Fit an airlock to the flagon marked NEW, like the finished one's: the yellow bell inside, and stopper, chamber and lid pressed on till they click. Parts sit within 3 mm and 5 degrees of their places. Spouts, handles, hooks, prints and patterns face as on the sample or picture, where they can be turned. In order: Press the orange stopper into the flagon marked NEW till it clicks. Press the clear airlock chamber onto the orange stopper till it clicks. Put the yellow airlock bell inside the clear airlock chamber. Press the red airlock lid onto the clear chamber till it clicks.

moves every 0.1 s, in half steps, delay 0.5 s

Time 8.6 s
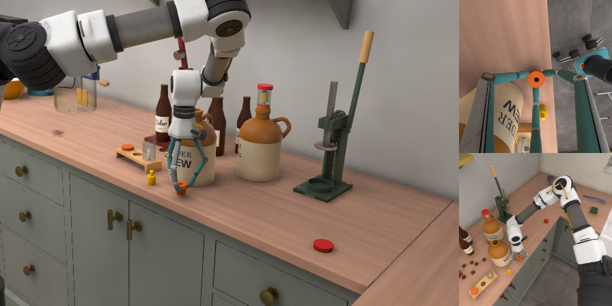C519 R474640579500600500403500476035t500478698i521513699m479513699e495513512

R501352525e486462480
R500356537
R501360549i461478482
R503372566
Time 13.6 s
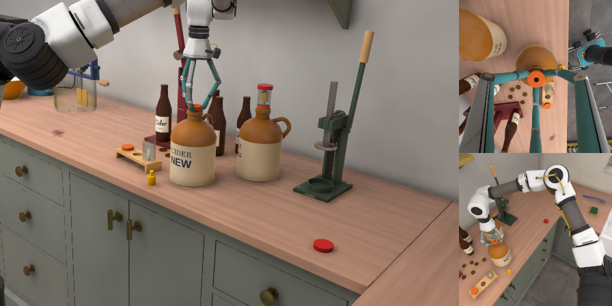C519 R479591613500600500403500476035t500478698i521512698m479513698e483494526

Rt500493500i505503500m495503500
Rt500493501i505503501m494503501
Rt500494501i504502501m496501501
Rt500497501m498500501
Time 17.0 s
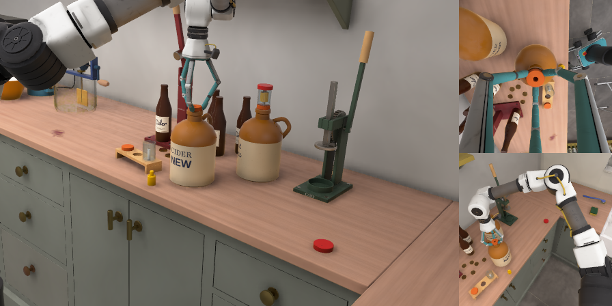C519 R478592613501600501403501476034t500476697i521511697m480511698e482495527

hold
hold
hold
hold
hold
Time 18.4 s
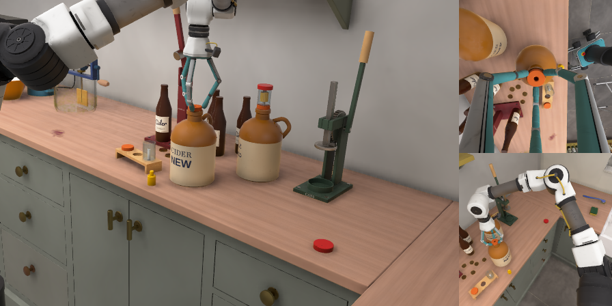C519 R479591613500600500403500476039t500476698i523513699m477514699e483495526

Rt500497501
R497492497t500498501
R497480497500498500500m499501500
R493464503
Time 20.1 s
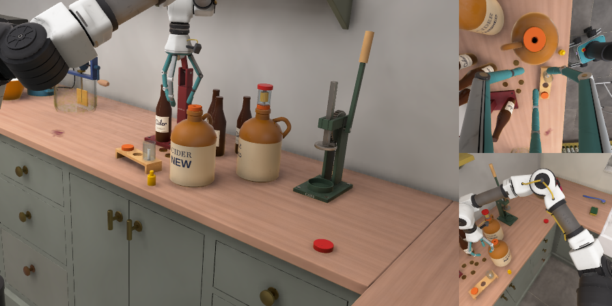C519 R462593627500600499405500470058t500465700i530518699m470518699e475495542

R474550488
R483536492
R491522496e507522506
R495512497
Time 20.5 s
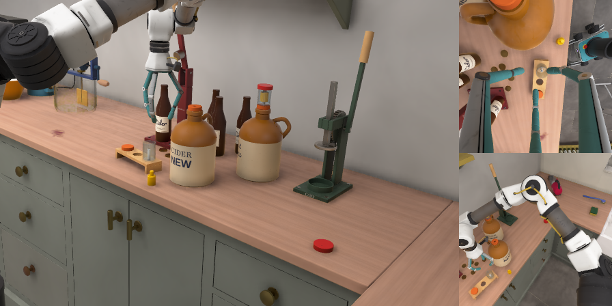C519 R446608628501600500405500468058t500465700i530518699m470518699e472499551

hold
hold
hold
R496504499
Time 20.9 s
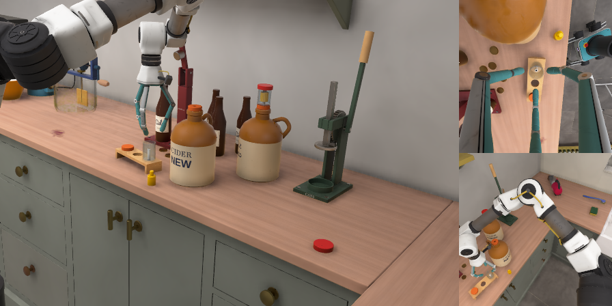C519 R443616627500600500405500468058t500465700i530518699m470518699e471501553

R497514497
R497528497
R497542497e508532512
R496548499e509538514
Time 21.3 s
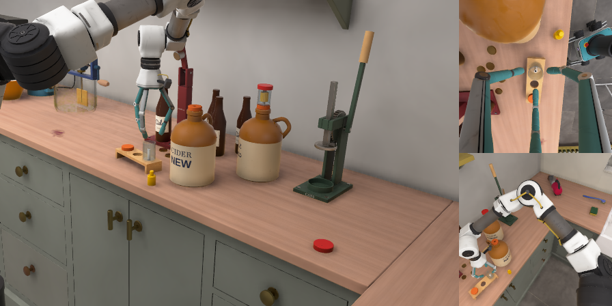C519 R442618626500600500405500468058t500465700i530518699m470518699e471503553

R496548499e509540514
R498538500
R496526499
hold
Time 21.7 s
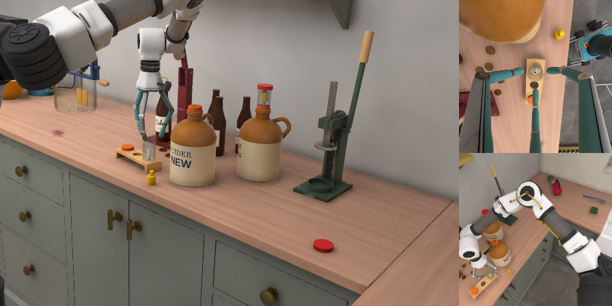C519 R442621626500600500405500468058t500465700i530518699m470518699e471503554

hold
R498500498
hold
hold
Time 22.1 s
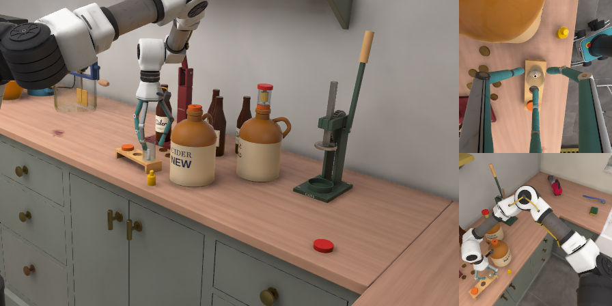C519 R442629626500600500405500468058t500465700i530518699m470518699e472509556

hold
Rt500503500i498499500m502499500
Rt500509500i493496500m507496500
Rt500512500i490494500m510494500
Rt500505500i490494500m509494500
Rt500508498i490494498m509494498
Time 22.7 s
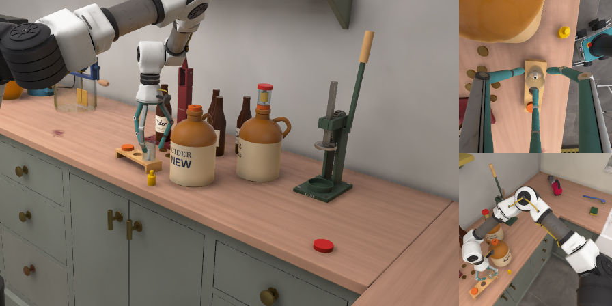C519 R442630626500600500405500468058t500465700i530518699m470518699e472509556

Rt500519494i478488492m522487492
Rt500531489i466481484m536480484
Rt500531488i464479482m538478482
R496494499t500522493i473484489m529481488
R496484499t500519494i476485490m526482489
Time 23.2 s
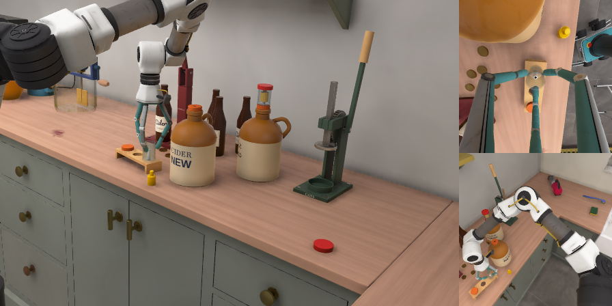C519 R442630626500600500405500468039t500474700i522513700m477514700e472509556

R496468499m526481489
R497438497
R497410497
R498380498e506454462
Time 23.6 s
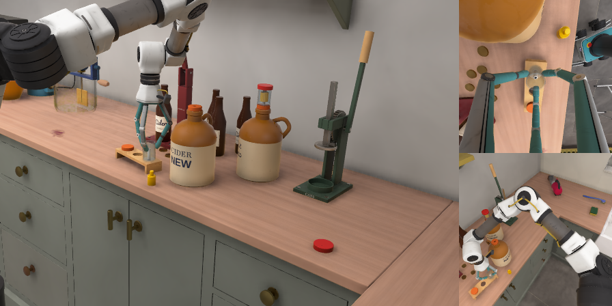C519 R442630626500600500405500468035t500477698i520512699m479514699e472509556

R501362496e505450458
R508352494e507450452
R514348491e505450452
R523348487e506454448
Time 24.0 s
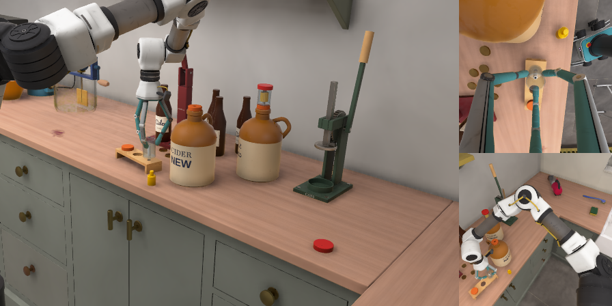C519 R442626626500600500405500468035t500477698i520512699m478513699e472507555

R535352483e508458446
R550360479e513466443
R566368472e517474442
R584384466
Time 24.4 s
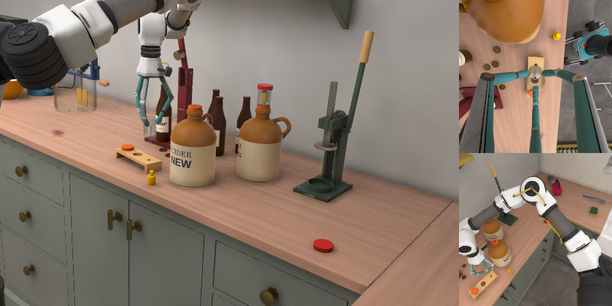C519 R443603626500600501405500468035t500477698i520512699m478513699e473497547

R597400461
R604426458
R601450459
R590472465
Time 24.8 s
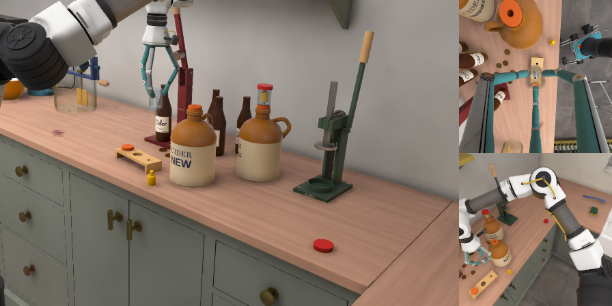C519 R449580624500600501405500468035t500477698i520512699m478513699e474490538

R574488472
R552502479t500519495i475486490m526481488e523522481
R532508485
hold
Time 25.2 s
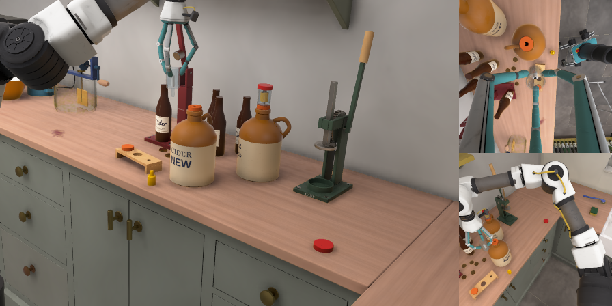C519 R463567619500600501405500468035t500477698i520512699m478513699e477489530

R505504495
hold
hold
hold
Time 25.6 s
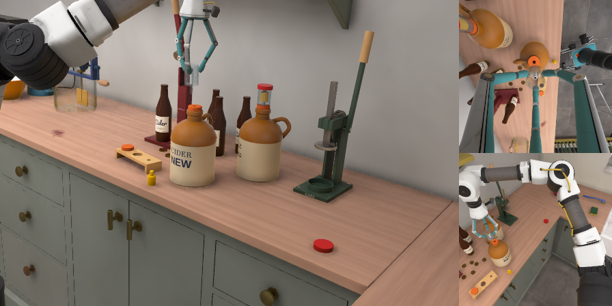C519 R476564614500600500405500468035t500477698i520512699m478513699e481490524

R497510497
R495522497
R495532497
R497536497
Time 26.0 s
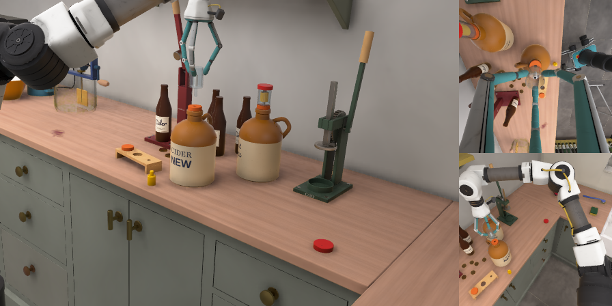C519 R478565613500600500405500468035t500476699i520512699m478512699e482492523

R497536497i477486490
R497534497
R497532497
R497530497
R497526497
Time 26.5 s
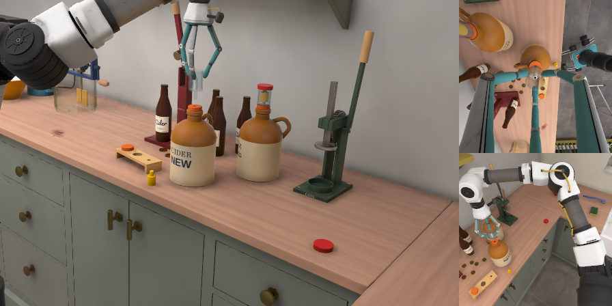C519 R478568613500600500405500468035t500476699i520512699m478512699e483492523

R497524497
R496520499
R496520499
R497518497
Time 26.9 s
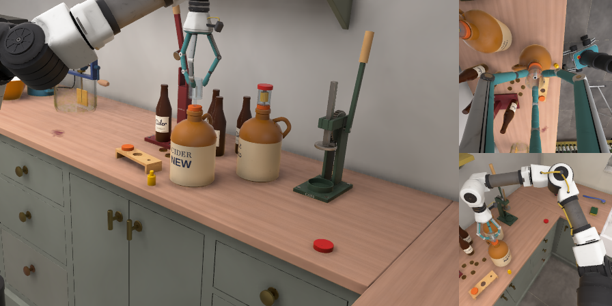C519 R478574613500600500405500468035t500476699i520511698m478512699e484494523

R497522497t499522493i475485490m528482488
R498528498t499525492i471483488m531480486
R498532500t499529490i468482486m535478484
R498532498t500531489i465481484m537480484
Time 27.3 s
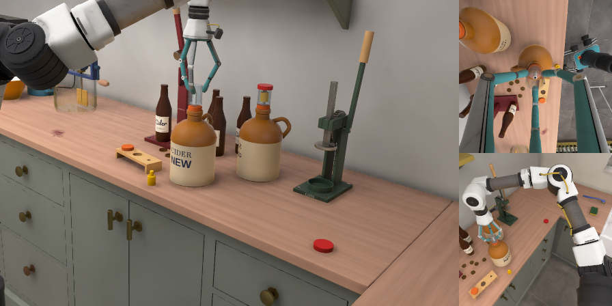C519 R478578613500600500405500468035t500476699i520511698m478512699e484495523

hold
hold
R498526498
R498516498
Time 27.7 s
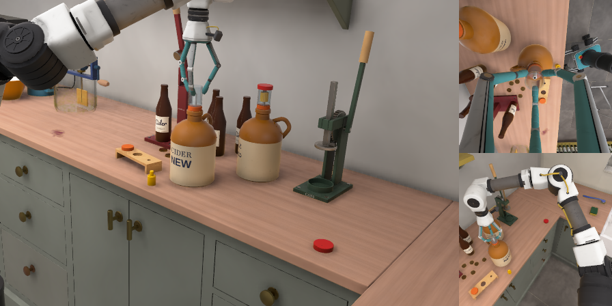C519 R478580613500600501405501468035t500475698i520510698m479511698e484496524

R498506498
R498496498
R497488497e505506497
R497488497
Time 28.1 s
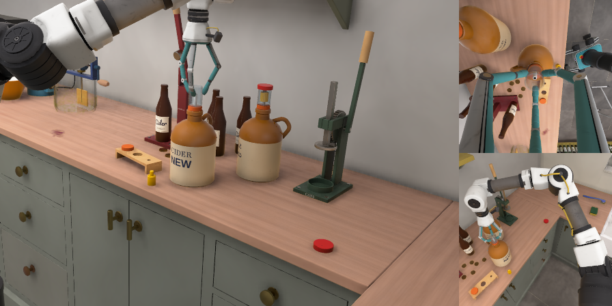C519 R478580613501600502405501468035t500475698i520510697m479512697e484496524

hold
hold
hold
hold
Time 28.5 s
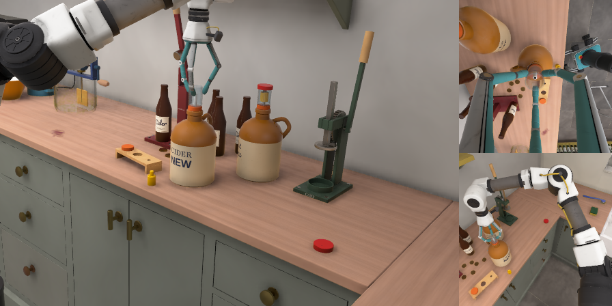C519 R478580613500600501405500468035t500476698i520511697m479512698e484496524

R495496497
hold
hold
hold
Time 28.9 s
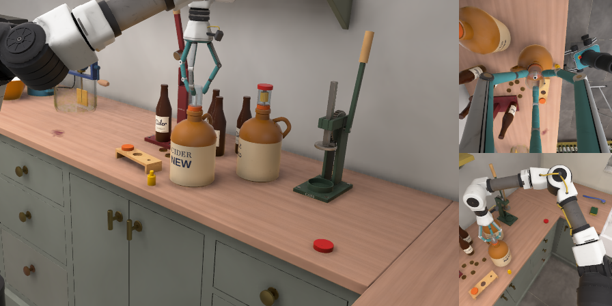C519 R478579613500600500405500468035t500476698i520511698m479513698e485496523

Rt500518495i478487492m523486492
Rt500503499i496498499m504498499
Rt500499500i501500500m499500500
Rt500499500i501501500m499501500
Rt500499500i501501500m499501500
Rt500499500i501501500m499501500
Rt500495500i505503500m496503500
Rt500494501i506504501
Rm496502501
Rt500499501i503502501
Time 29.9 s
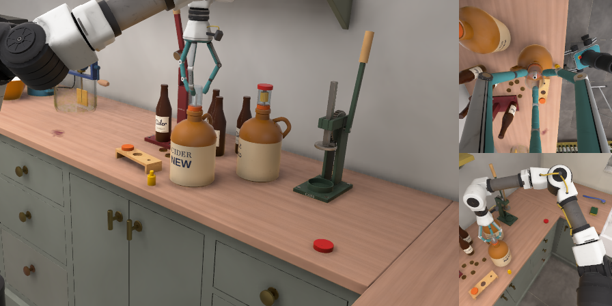C519 R478579612500600500405500468041t500472698i522512698m476514699e485496523

R498492498500502500500
R498478500500506500500
R497458497500514500500
R495438495500524500500
R490432481500534500500
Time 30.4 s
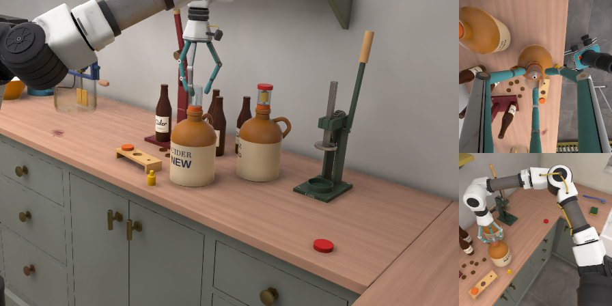C519 R478579612500600500405500468053t500466699i528516699m472516699e485496523

R478448460500540500500
R465480439500544500500
R445522424500546500500e520506439
R431560423500546500500e523516446
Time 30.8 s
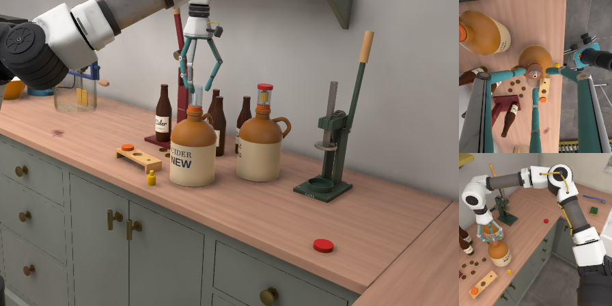C519 R478574612500600500404500474054t500467699i529516700m471517700e484494523

R420588435500546500500e520520468
R416606452500546500500e512518491
R419618469500546502500e507516516
R424626483500544502500e499516539
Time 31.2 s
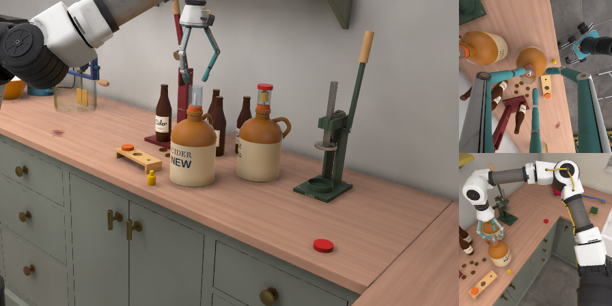C519 R474570605500600500400500496054t500467699i529516700m471517700e484491516

R432632491500542502500e499520551
R441634497500536502500
R453632500500526500500
R463624502
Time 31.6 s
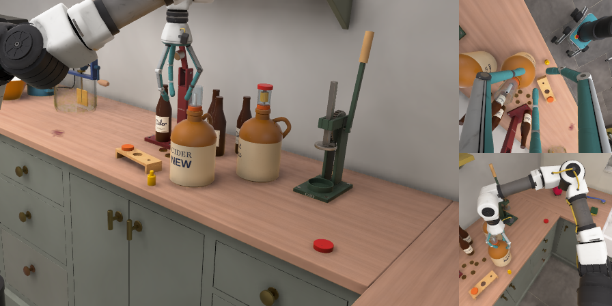C519 R463583597501600501402501518054t500467699i529516700m471517700e486492512

R473612502
R481598502e504542546
R488580499e507540534
R492564498
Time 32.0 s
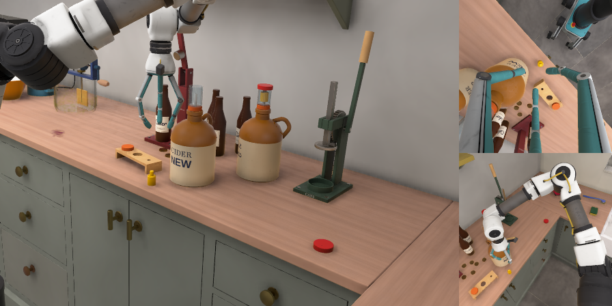C519 R453604596500600500408500539054t500467699i529516700m471517700e485494520

R494544499
R496530499
hold
hold
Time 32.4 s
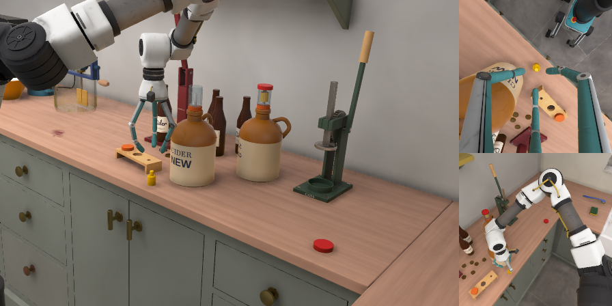C519 R450622597501600499410501543054t500467699i529516700m471517700e483498531

hold
hold
R496502499t500502500i498499500m502499500
R496508499t500507500i494496500m507496500
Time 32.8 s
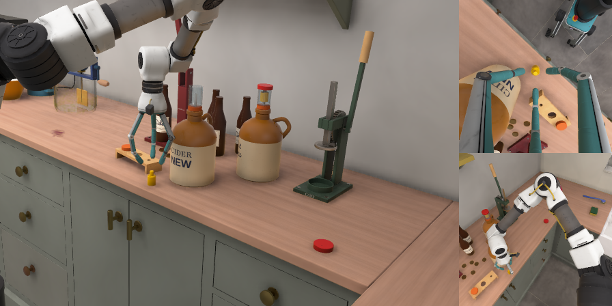C519 R449630597500600500410501543054t500467699i529516700m471517700e483502535

R496520499t500512500i489494500m511494500
R498530500t500507498i490495497m510494497
R498534500t500501500i499500500m501499500
R498534500t500500501i500500501m501500500
R497526497t500512497i486492496m514492496
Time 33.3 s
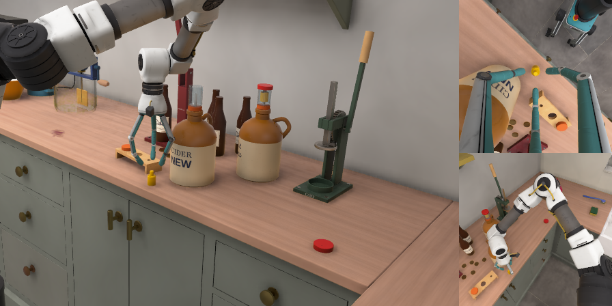C519 R449631597500600500410500543051t500468699i528516700m472516700e483503535

R497518497t500501500i499499500m501500500
Rt500504499i495497499m504498499
Rt500496502i507504503m493504503
hold
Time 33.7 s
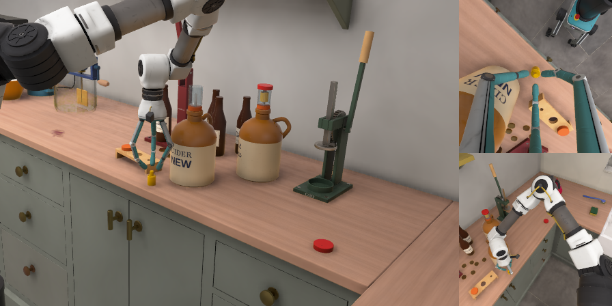C519 R449635597500600500410500543033t500476699i519511699m481511699e483504538

hold
Rt500502500i498499500m502499500
Rt500508500i492495500m507496500
Rt500501500i498499500m502499500
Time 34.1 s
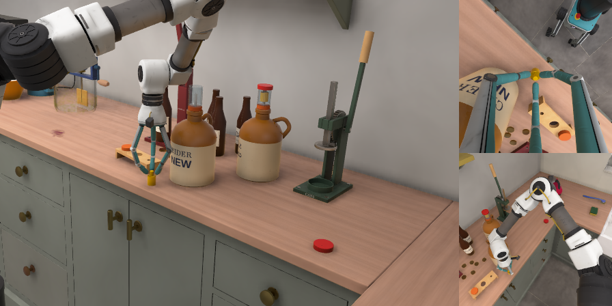C519 R449638597500600500410500543020t500482698i514508698m486508698e482506540

Rt500506498i492495497m508495497
Rt500503500i497498500m503498500
Rt500503501
Rt500498501i501501501m499501501
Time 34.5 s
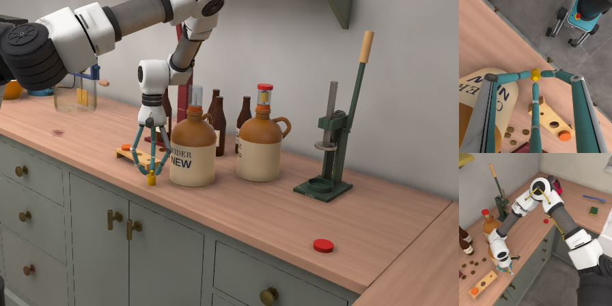C519 R449639597500600500410500543024t500482699i516509699m484509699e482506540

Rt500504498i493496497m507496497
Rt500510496i487492494m514492494
Rt500515495i481489492m519489492
Rm517490493
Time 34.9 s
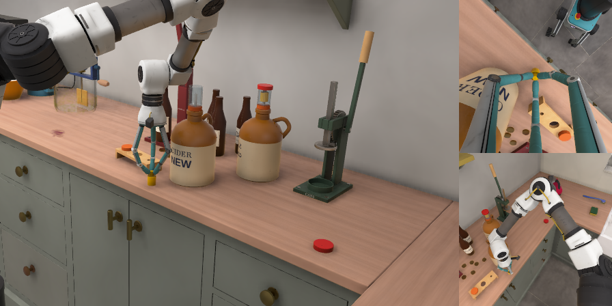C519 R449639597500600500410500543011t500488699i510506699m490506699e482506540

R498486500i483490493
R498468500
R498440500
R497412497
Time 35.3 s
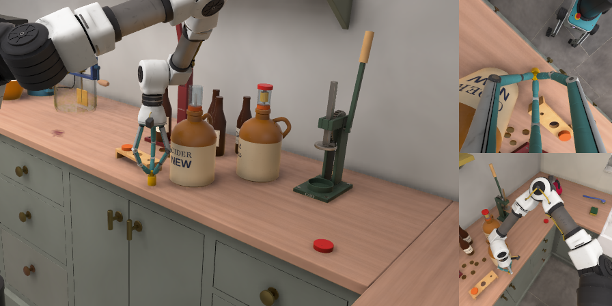C519 R449639597500600500410500543007t500488698i508504698m492505698e482506540

R498384500e512462439
R500366500
R502354502
R505350503
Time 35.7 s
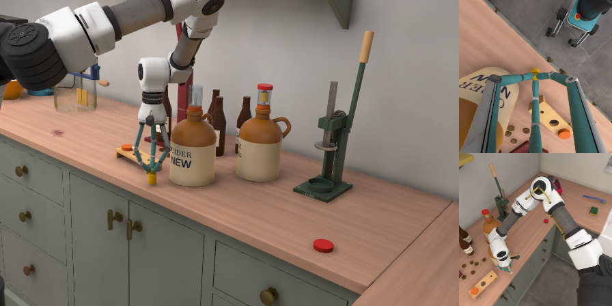C519 R449636597500600500410501543006t500489698i507505698m492505698e482505539

R509350506e502464439
R515350507
R520350511
R527352514
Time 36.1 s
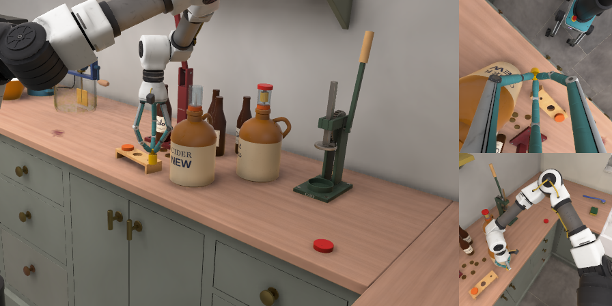C519 R450619597500600500410500543006t500489698i507505698m492505698e483499531

R534356520
R543360526e490478481
R556368533500500500500
R567382538
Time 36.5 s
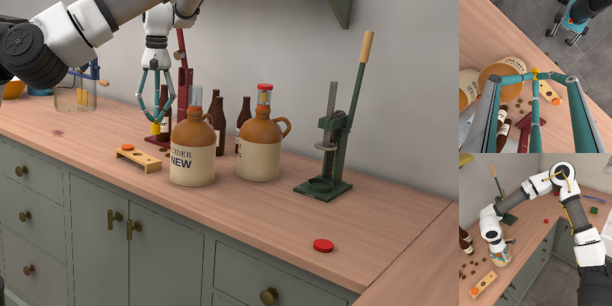C519 R452595598500600500410500543006t500489698i507505698m492505698e483492522

R577408542
R580434545
R573466541
R564490535
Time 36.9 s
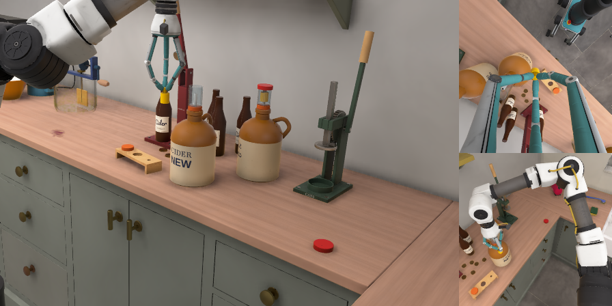C519 R459570602500600500410500543006t500489698i507505698m492505698e480486516

R544508522
R527512514
R513510507
hold
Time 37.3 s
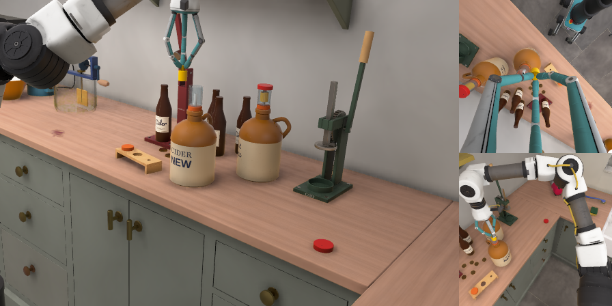C519 R470559608500600500410500543006t500489698i507505698m492505698e478484518

hold
hold
hold
hold
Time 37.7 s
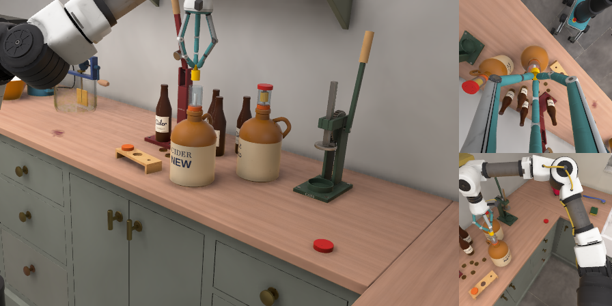C519 R478560612500600500410500543006t500489698i507505698m492505698e478486522

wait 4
R496512499
R494526499
R494542499e516524504
R496548499
R497546497
R497538497
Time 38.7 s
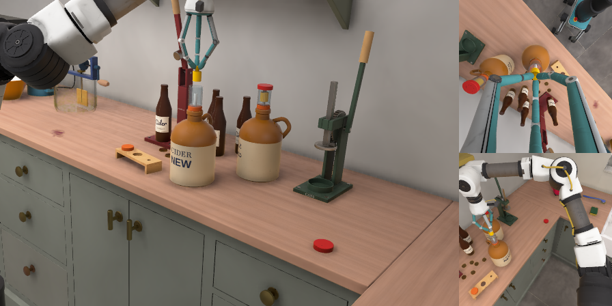C519 R478560613500600500410500543006t500489698i507505698m492505698e478486523

R497528497
R497520497
hold
hold
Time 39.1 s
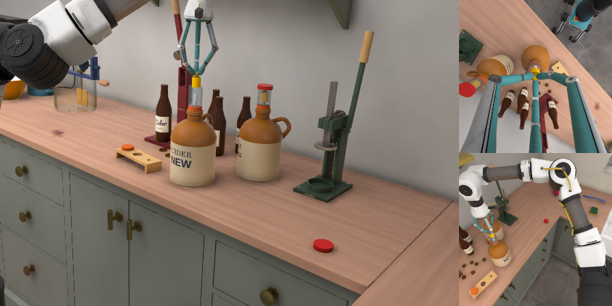C519 R478566613500600500410500543006t500489698i507505698m492505698e479488523

R497500497
hold
hold
hold
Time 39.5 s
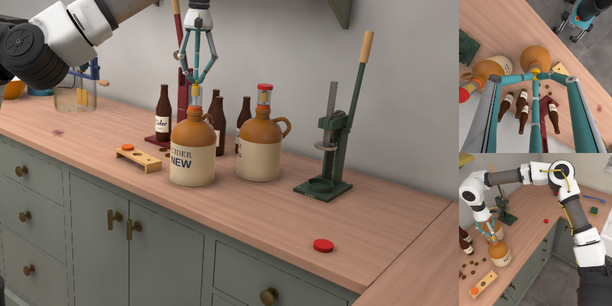C519 R478572613500600500410500543006t500489698i507505698m492505698e481490524

hold
Rt500506498i491495497m508494497
Rt500501500i500500501m500500501
Rt500499500i501500500m499500500
Rt500498500i501500500m499501500
R496498499t500498500i501501499m499501499
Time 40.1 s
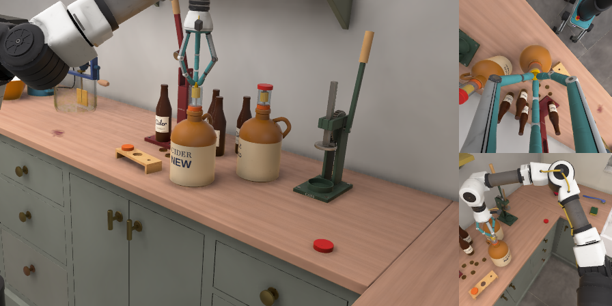C519 R478573613500600500410500543006t500489698i507505698m492505698e481490523

Rt500498499i502501499m498501499
Rt500494500i507504500m494503500
Rt500495501m494503501
Ri505503501m495503501
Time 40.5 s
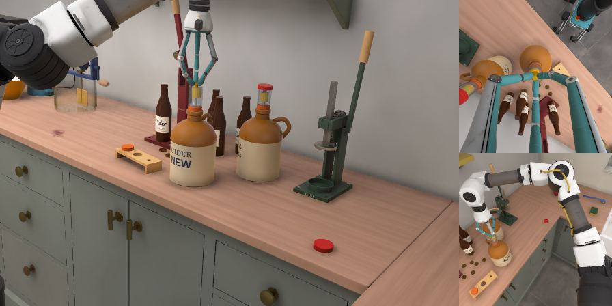C519 R478573613500600500410500543010t500488699i509506700m491506699e481490523

Rt500499501
hold
Ri501500500
hold
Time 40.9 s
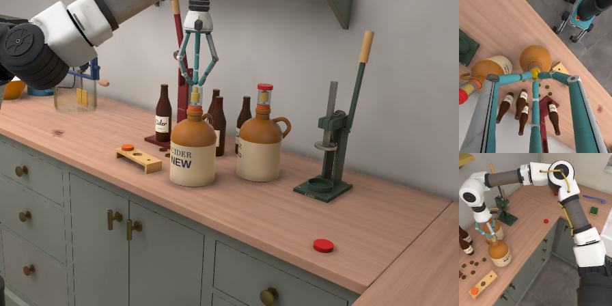C519 R478573613500600500410500543020t500483698i514508699m487508699e481490524

hold
R499484496t500495500i505503500m495502500
R505472489t500489500i509505500m490505500
R523468470t500485500i513508500m487508500
R544472449t500487500i512507500m488507500
R567488423
R583504406e547542410
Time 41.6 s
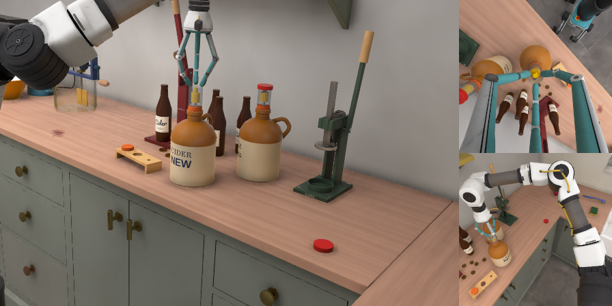C519 R478573613500600500410500543027t500480700i517510699m483510699e481490523

R591522396
R594532394
R594540394
R591546396
